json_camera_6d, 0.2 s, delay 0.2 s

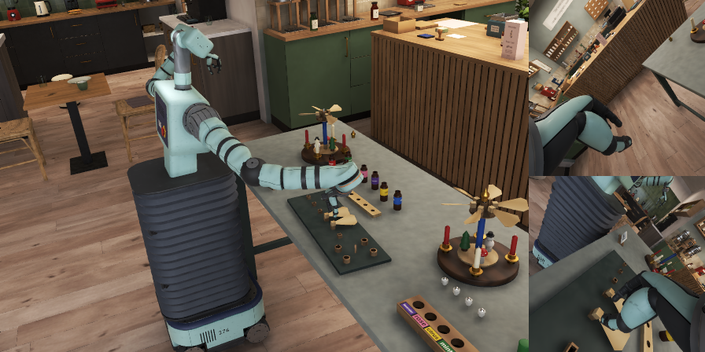R 225 119 1597, 9 88 46, -28 -42 87, 14, tips 13 20 105, 13 58 105, 5 36 63. L -248 -527 2442, 10 89 45, -89 28 -36, 10, tips 13 -23 104, 13 -56 105, 5 -36 63. Base. Camera 928, -10 -89 -45
{"right": {"position": [0.225, 0.119, 1.597], "rotation": [-0.956, 0.209, -0.207, -0.279, -0.417, 0.865], "gripper": 0.014, "thumb": [0.013, 0.020, 0.105], "index": [0.013, 0.058, 0.105], "middle": [0.005, 0.036, 0.063]}, "left": {"position": [-0.248, -0.527, 2.442], "rotation": [0.443, 0.369, -0.817, -0.891, 0.282, -0.355], "gripper": 0.010, "thumb": [0.013, -0.023, 0.104], "index": [0.013, -0.056, 0.105], "middle": [0.005, -0.036, 0.063]}, "base": [0.000, 0.000, 0.000]}

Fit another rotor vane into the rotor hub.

{"right": {"position": [0.225, 0.122, 1.598], "rotation": [-0.955, 0.206, -0.215, -0.284, -0.407, 0.868], "gripper": 0.014, "thumb": [0.013, 0.021, 0.105], "index": [0.013, 0.058, 0.105], "middle": [0.005, 0.036, 0.063]}, "left": {"position": [-0.249, -0.527, 2.442], "rotation": [0.443, 0.368, -0.818, -0.891, 0.282, -0.355], "gripper": 0.010, "thumb": [0.013, -0.023, 0.104], "index": [0.013, -0.055, 0.105], "middle": [0.005, -0.036, 0.063]}, "base": [0.000, 0.000, 0.000]}
